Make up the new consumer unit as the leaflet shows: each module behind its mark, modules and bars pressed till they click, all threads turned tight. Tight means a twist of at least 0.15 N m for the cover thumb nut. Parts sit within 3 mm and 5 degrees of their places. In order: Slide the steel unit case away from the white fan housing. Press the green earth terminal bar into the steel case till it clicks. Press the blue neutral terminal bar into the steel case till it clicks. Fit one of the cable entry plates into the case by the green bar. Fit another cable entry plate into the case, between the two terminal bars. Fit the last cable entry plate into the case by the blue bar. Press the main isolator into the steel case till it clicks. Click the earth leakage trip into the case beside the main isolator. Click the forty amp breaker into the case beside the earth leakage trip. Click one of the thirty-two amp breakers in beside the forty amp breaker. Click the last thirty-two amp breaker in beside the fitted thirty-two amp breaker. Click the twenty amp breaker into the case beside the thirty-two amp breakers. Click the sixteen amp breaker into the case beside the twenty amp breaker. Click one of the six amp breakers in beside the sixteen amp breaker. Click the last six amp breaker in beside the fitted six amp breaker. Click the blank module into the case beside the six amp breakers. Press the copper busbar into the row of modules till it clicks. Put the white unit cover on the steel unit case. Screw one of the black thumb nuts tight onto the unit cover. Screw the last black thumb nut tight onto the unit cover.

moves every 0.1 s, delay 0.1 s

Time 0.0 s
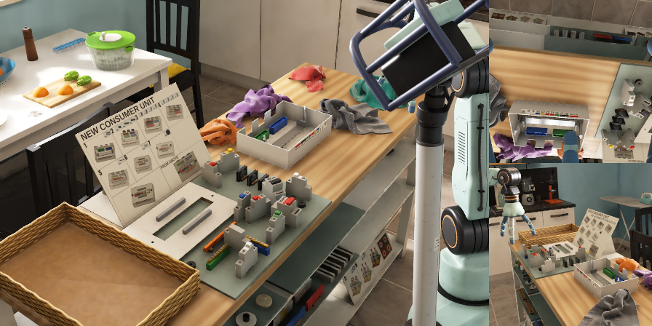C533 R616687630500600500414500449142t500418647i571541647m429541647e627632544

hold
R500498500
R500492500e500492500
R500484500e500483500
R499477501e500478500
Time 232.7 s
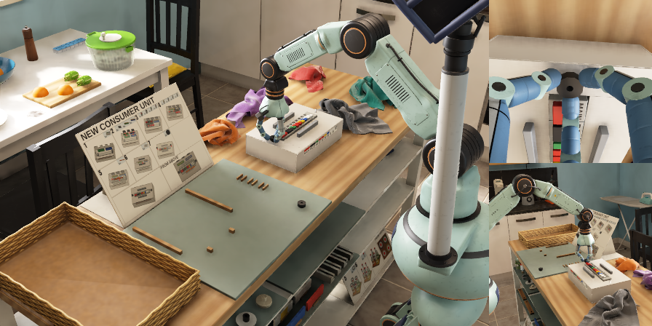C533 R524743669500600501456499590021t500481646i516509646m484510646e578637616

R500493500499500500500
R501489500499497501500
R501492500499478501500i501501500
R501497500500457500500t500503501i497499501m503498501
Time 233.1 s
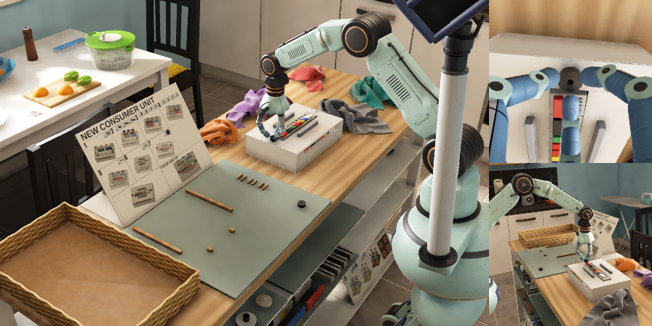C533 R524739669499600500444500583024t500480646i518510646m482510646e579636616

R500500500500448500500
R499500500500447500500t500504500i496498500
R500500500501447500500t500503499i496498498m504498498
R500500499501446500500t500501500i499500500m501500500
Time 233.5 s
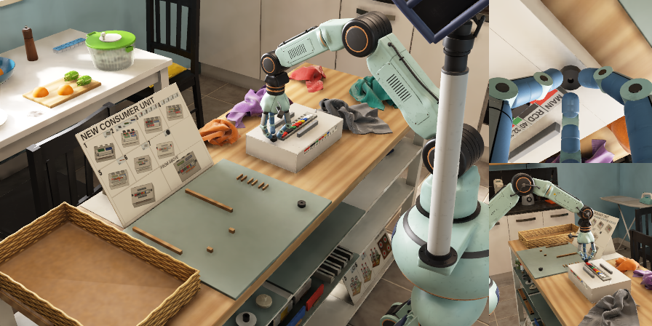C533 R524739669499600500401499516016t500484646i514508646m486508646e579635616

R500500500500447500500
R500500500500447500500m500500501
R500500500500446500500
R500500500500447500500
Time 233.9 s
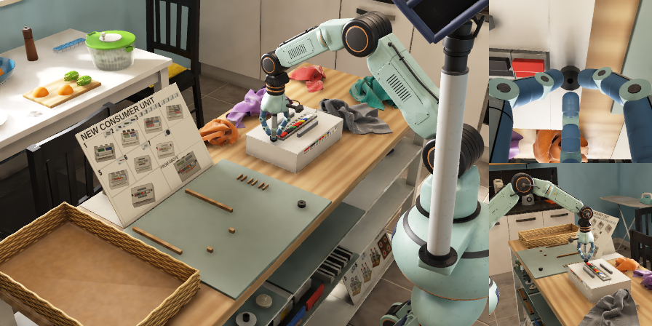C533 R524739669499600500421499439017t500484647i514509647m486508647e579636616

R500500500501447500500
R500500500501446500500
R500500500500447500500
R500500500500447500500
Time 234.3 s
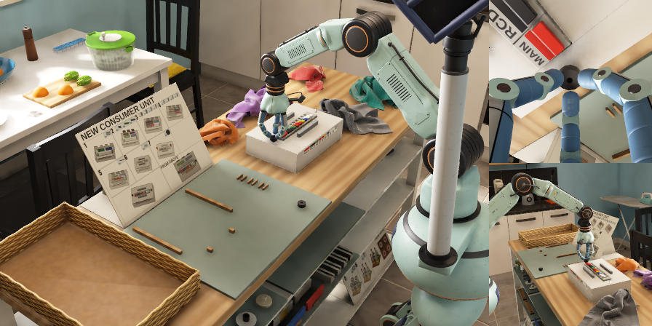C533 R524739669500600500490500400016t500484647i514509647m487508647e579636616

R500500500500447500500
R500501500500450500500
R500505500500470501500
R500507500500493501500
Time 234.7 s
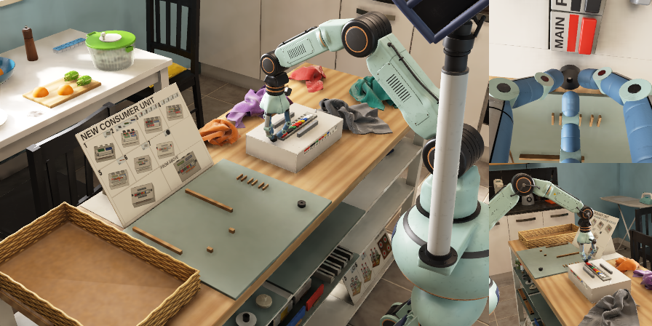C533 R524740669500600500552500415016t500484647i514509647m487508647e579636616

R500505500500523500500
R500504500500547499500i500499500
R500503500500558499500m499500500
R500503500500560500500
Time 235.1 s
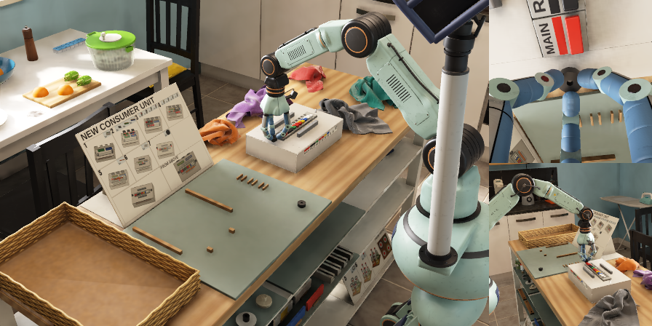C533 R524741669500600500501500400016t500484646i514508647m487508647e579636616

R500503500499560500500i499500500m499499500
R500503500499560500500
R500503500500560500500
R500503500500561500500
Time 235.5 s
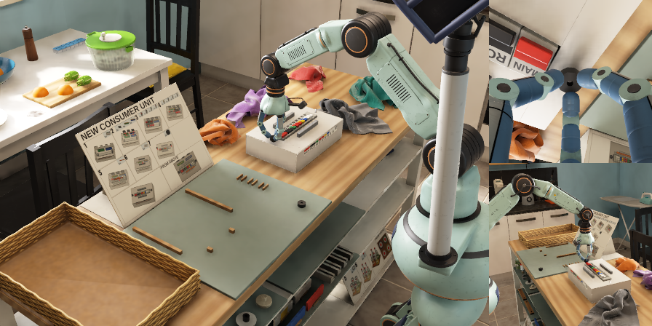C533 R524741669499600500422500438016t500484646i514508647m486509647e579636616

R500503500499559500500
R501503500499560500500
R501503500499560499500
R500503500499560499500m500498500
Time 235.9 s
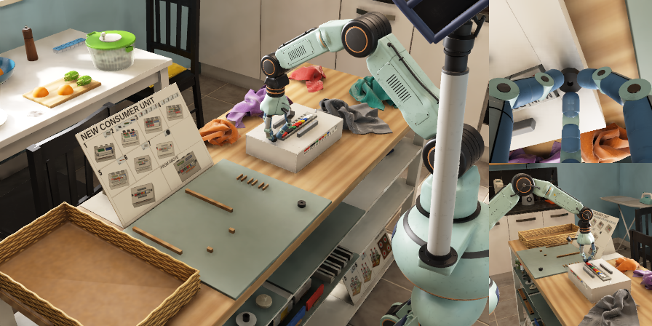C533 R524741669500600500402500522016t500484646i514508647m486509647e579636616

R500503500499560500500i499500500
R501503500500560500500
R501503500500560500500
R500503500499559500500t500500501
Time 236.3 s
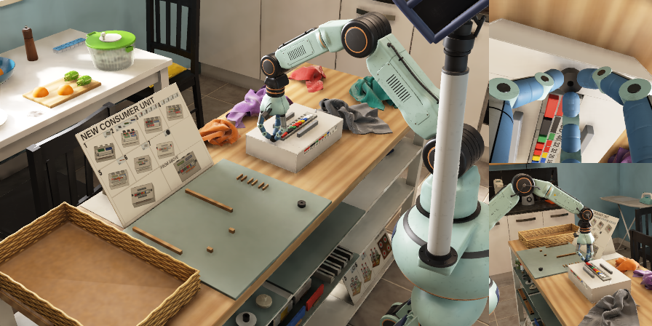C533 R524741669499600500456499590016t500484646i514508647m486509647e579636616

R501503500499560500500
R501503499499560499500
R500503499499560499500m500497499
R500504500500559500500
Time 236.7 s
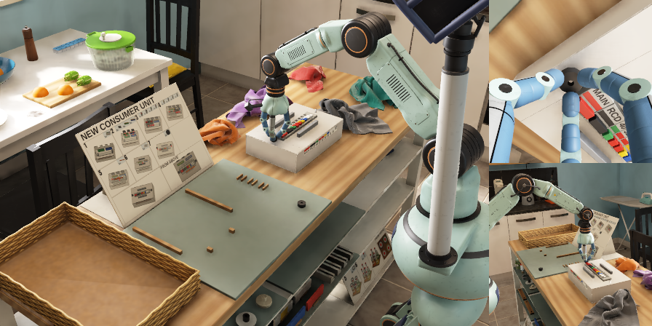C533 R524741669499600500543501590017t500484647i515508647m486508647e579636616

R501503500500560500500
R500503499499559499500i498501500
R500503499499559499500t500500499
R500503499500560500500
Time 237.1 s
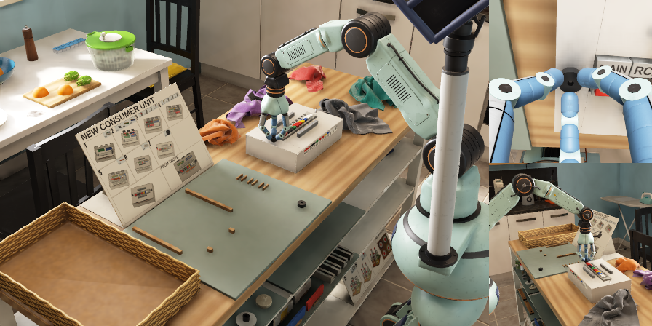C533 R524741669499600500597501523016t500484647i515508647m485507646e579636616

R500503499500560500500m501499500
R500503499499556499500t500501500i497501500
R500503499499535499500
R500503499500513500500
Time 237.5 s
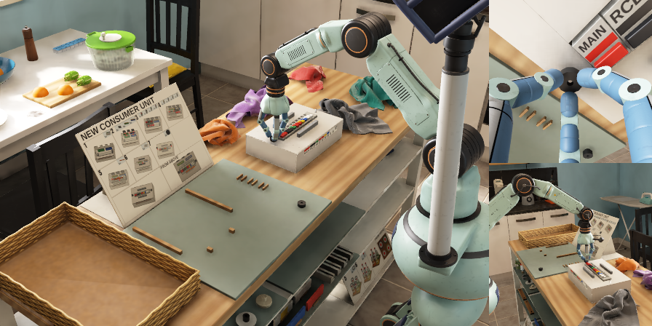C533 R524741669500600500588500452016t500484647i514508647m485507646e579636616

Ri497501499m502500500
hold
hold
R500499500
R500496500500497500500m502500500
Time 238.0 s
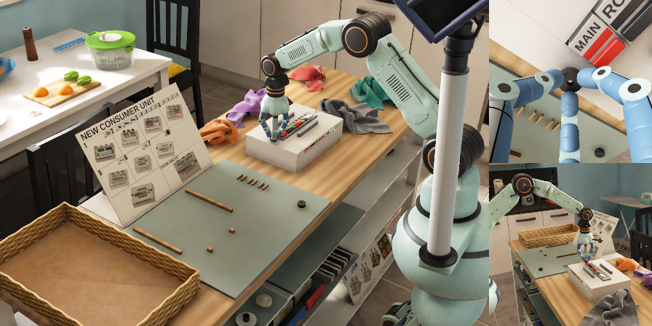C533 R524741669499600500587501450016t500484647i514508647m486507647e579636616

R500496500500476500500
R500498500500453500500i501500500m500501500
R500500500500443500500m499501500
R500500500500442500500i502499501
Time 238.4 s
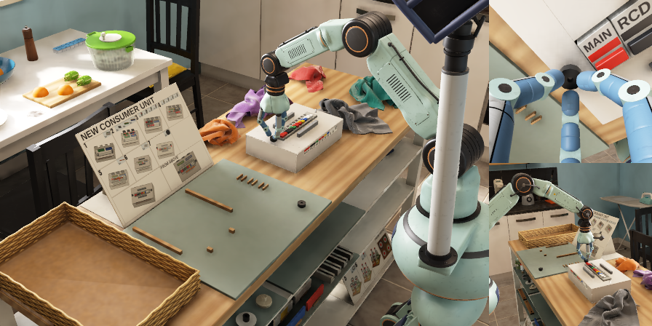C533 R524740669499600500600501495014t500484647i512509646m487508647e579636616

R500500500500441500500
R500500500500442500500
R500500500500442500500
R500500500500442501500
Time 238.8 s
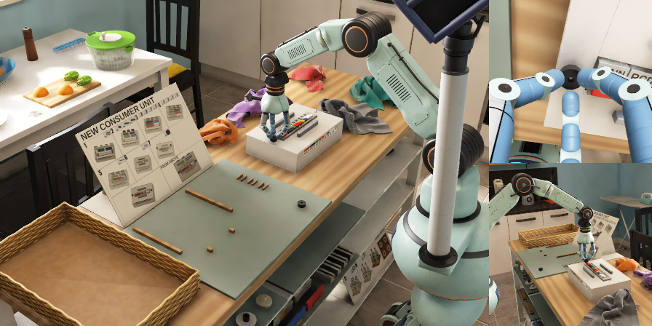C533 R524739669500600500566500575015t500484647i514508647m487508647e579636616

R500500500500442501500
R500500500500442500500
R500500500500442500500
R500501500500441500500
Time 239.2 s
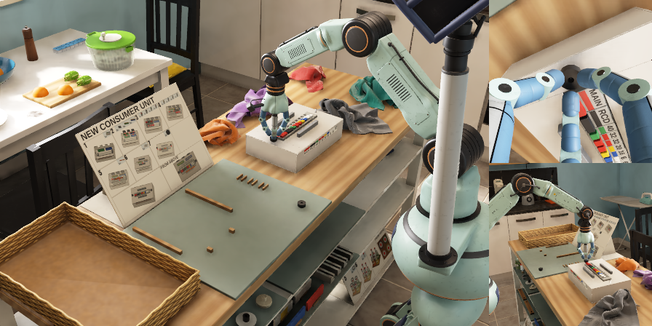C533 R524739669500600500494500600015t500484647i514508647m487508647e579636616

R500500500501441500500
R500500500501442500500
R500500500500442500500
R500500501500441500500
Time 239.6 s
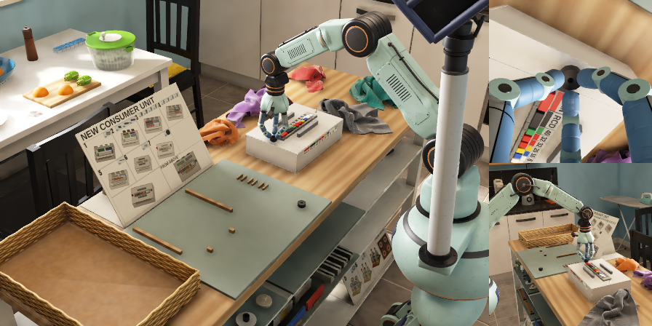C533 R524739669500600500412500548015t500484647i514508647m487508647e579636616

R500500501500442500500
R500500500500441500500
R500501499500441500500
R500500500500442500500
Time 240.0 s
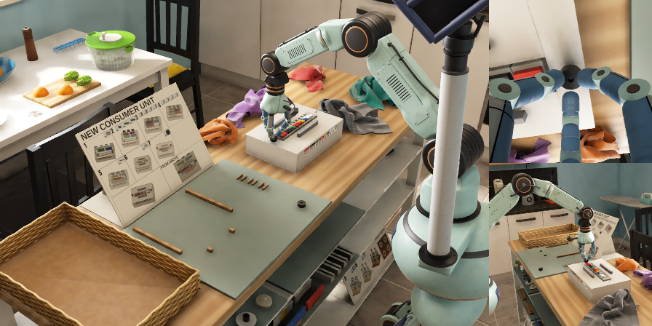C533 R524739669500600500408500461015t500484647i514508647m487508647e579636616

R500500500500442500500
R500500500500442500500
R500500500501441501500
R500500500501441501500
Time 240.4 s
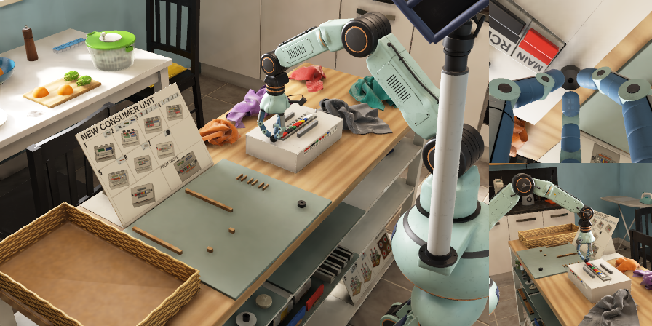C533 R524739669500600499462499408015t500484647i514508647m487508647e579636616

R501500500500441500500
R500501500500446500500
R500504500500467500500
R500507499500493500500
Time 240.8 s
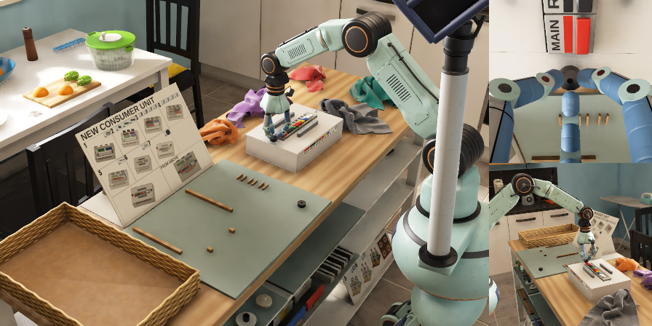C533 R524740669500600500552500414015t500484647i514508647m487508647e579636616

R500506500500523500500
R500504500500547500500t500499500
R500504500500558500500m498499501
R500504500500560499500i499501499
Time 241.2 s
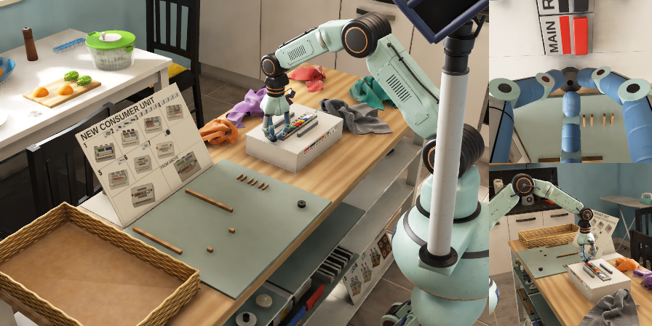C533 R524741669499600500511500401015t500484646i514507647m488509646e579636616

R500504500499559499500
R500504500499560500500
R501504501500560500500m497499501
R501504500499560499500
